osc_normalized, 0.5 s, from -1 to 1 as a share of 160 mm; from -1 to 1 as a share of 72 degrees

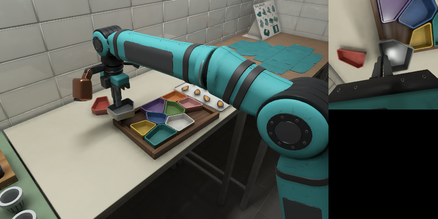R 805 149 90, 1 0 -100, -99 -11 -1, 5. Camera 146 433 539, 66 -50 -57, -60 -80 0

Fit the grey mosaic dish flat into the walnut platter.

[-0.026, -0.107, -0.059, 0.003, 0.005, -0.007, 0.99]
